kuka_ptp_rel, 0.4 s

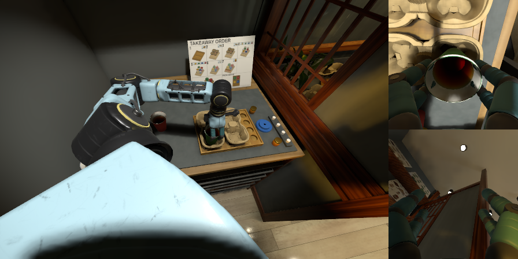R joints 7 -9 17 131 140 -52 -46, 370 -227 1410, 10 33 94, 4 -94 33, 85, tips 18 -50 131, 19 50 131, -19 50 131, -19 -50 131. L joints 31 66 -44 122 67 -93 108, 384 275 959, -1 0 -100, -48 -88 0, 57, tips 19 37 131, 19 -37 131, -19 -37 131, -19 37 131. Torso joints 789. Base. Head 51 55. Camera 98 57 1478, 36 44 -82, 78 -63 0

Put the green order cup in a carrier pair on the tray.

R: GRIP(84.9)
L: PTP_REL {A1 -0.34, A2 0.10, A3 -0.11, A4 -0.22, A5 -0.25, A6 0.47, A7 -0.23}
L: GRIP(43.3)
L: SET_thumb({thumb_x -0.2, thumb_y 8.5, thumb_z 1.6})
L: SET_index({index_x 0.0, index_y -13.5, index_z 2.8})
L: SET_middle({middle_x 0.0, middle_y -12.6, middle_z 2.6})
L: SET_ring({ring_x 0.0, ring_y 12.5, ring_z 2.5})
